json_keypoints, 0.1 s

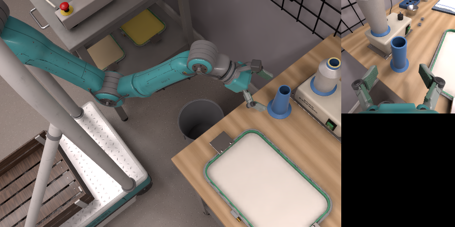R 826 -572 976, 48 -64 -59, -80 -60 0, 96. Camera 408 -879 1917, 15 42 -89, 79 -60 -15
{"arm": {"points": [767.9, -494.5, 1047.3, 872.3, -536.9, 976.1, 779.6, -606.5, 976.1]}}

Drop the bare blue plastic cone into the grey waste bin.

{"arm": {"points": [780.4, -517.3, 1040.9, 884.9, -559.7, 969.9, 792.2, -629.4, 969.9]}}
